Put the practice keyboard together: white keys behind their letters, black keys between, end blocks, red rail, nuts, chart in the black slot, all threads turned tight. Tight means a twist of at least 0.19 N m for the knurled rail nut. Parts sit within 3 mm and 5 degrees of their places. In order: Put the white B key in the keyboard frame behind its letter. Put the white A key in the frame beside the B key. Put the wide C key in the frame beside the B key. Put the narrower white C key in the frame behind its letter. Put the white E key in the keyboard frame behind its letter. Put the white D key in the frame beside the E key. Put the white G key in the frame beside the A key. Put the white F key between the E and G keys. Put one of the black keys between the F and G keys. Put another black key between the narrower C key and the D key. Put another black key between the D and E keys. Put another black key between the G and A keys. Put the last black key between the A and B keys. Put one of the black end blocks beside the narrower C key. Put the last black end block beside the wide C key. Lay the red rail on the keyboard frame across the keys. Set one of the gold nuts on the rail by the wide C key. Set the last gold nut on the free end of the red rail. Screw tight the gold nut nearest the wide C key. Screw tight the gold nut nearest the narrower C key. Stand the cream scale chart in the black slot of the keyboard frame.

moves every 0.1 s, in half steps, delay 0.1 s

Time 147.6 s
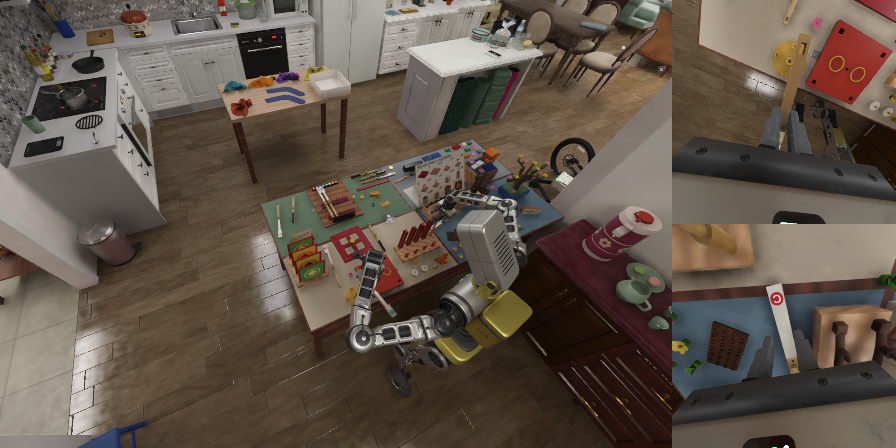C553 R669840509500600499444501583028e709752459 L541783379500600500582500557011e522741310

R500506500
hold
hold
hold
R500506500
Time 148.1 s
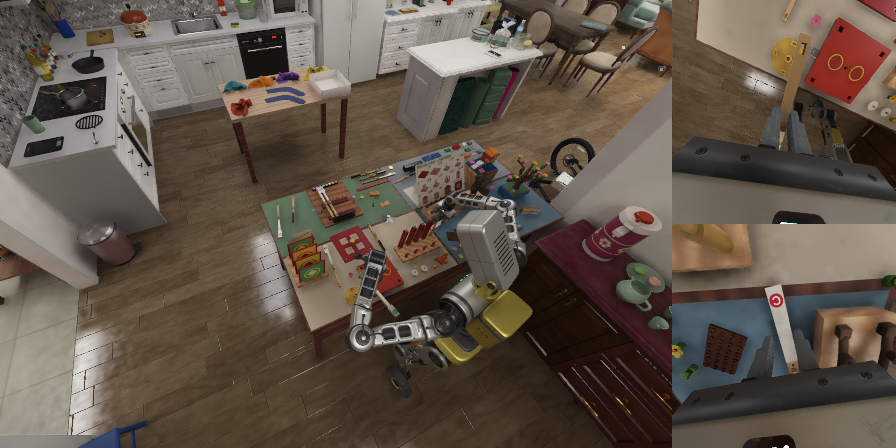C553 R669840509500600500444500583028e709752459 L542783379500600500582500558011e522740310

R500516500
R500526500
R498530501
R499528498
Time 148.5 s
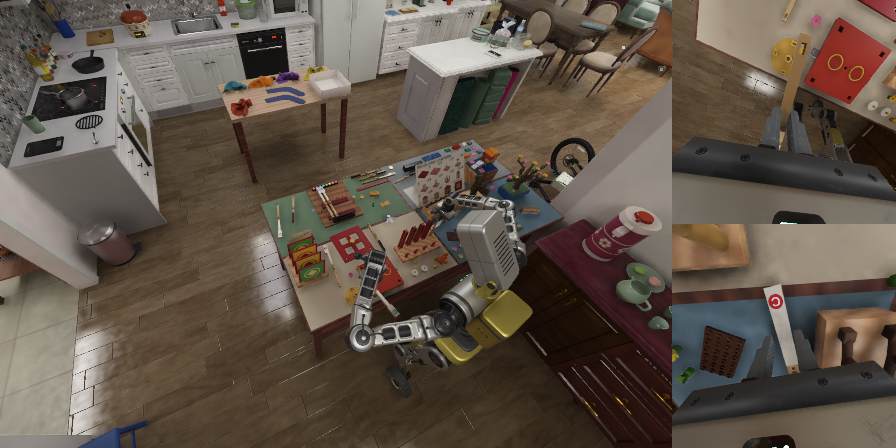C553 R669845509500600500444500583028e707755460 L542783379500600500582500558011e522741310

R500520500
R500510500
hold
hold
